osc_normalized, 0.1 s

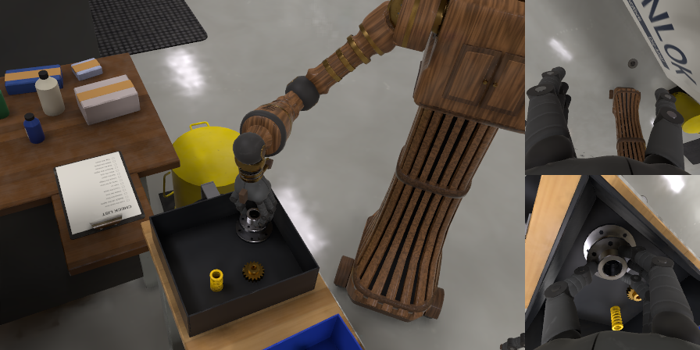R 525 -468 67, 1 10 -99, 9 99 10, 44, tips 0 -31 144, 23 17 146, 0 30 147, -23 17 147. L 699 237 138, 0 0 -100, 0 -100 0, 126, tips 0 76 145, 23 -74 147, 0 -74 147, -23 -74 147. Camera 1328 -206 1125, -65 -20 -73, -35 93 5

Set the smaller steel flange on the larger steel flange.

[0.000, 0.000, 0.000, 0.000, 0.000, 0.000, 0.03, 0.000, -0.027, 0.000, 0.000, 0.058, 0.000, 0.000, 0.013, 0.000, 0.000, 0.062, -0.003, 0.000, 0.000, 0.000, 0.000, 0.000, 0.000, -1.00, 0.000, 0.000, 0.000, 0.000, 0.000, 0.000, 0.000, 0.000, 0.000, 0.000, 0.000, 0.000]
